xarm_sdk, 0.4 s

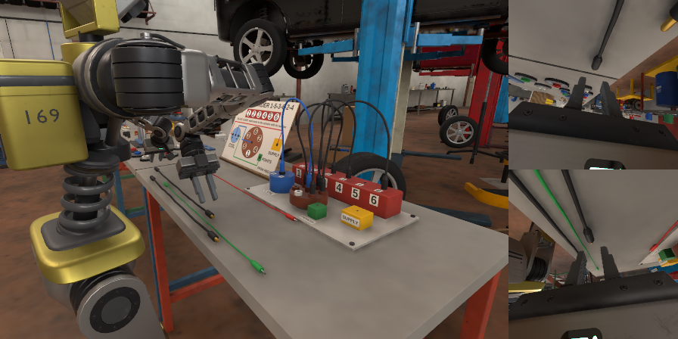R 276 9 55, -9 -61 -79, 99 -15 0, 27. L 354 529 57, 11 70 -71, -99 16 0, 27. Base. Camera -126 -638 355, 64 72 -28, 75 -67 -1
right.set_servo_cartesian([275.5, 9.2, 55.0, 179.9, 37.8, 81.2])
right.set_gripper_position(206)
left.set_servo_cartesian([353.5, 528.6, 57.3, -179.7, 44.8, -98.8])
left.set_gripper_position(206)
base.move(0.0, 0.0, 0.0)

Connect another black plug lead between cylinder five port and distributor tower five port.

right.set_servo_cartesian([275.5, 8.4, 50.3, 179.6, 37.8, 80.7])
left.set_servo_cartesian([353.7, 528.8, 52.4, -179.8, 44.9, -98.7])
